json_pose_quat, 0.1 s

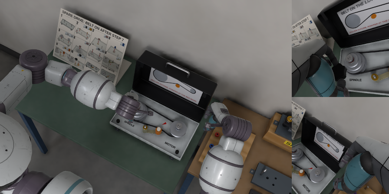R 640 -455 1147, -9 24 -97, 94 35 0, 20, tips 21 30 153, 22 87 155, 9 54 93. L 582 -114 995, -11 0 -99, -88 -46 10, 22, tips 26 -29 133, 25 -88 135, 9 -56 78. Base. Camera -101 -486 2537, 45 20 -87, 48 -88 5
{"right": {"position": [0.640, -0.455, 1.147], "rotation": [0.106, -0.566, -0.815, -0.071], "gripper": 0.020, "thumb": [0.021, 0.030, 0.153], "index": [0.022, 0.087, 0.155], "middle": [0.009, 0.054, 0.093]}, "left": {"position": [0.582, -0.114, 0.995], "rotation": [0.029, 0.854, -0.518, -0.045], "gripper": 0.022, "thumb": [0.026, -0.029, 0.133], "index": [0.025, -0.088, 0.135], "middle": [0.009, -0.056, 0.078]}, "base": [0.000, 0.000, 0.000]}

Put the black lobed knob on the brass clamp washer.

{"right": {"position": [0.594, -0.490, 1.142], "rotation": [0.070, -0.540, -0.838, -0.040], "thumb": [0.022, 0.029, 0.153], "index": [0.022, 0.086, 0.155]}, "left": {"position": [0.594, -0.158, 0.955], "rotation": [0.014, 0.896, -0.444, -0.017], "gripper": 0.007, "thumb": [0.026, -0.039, 0.130], "index": [0.027, -0.077, 0.132]}}
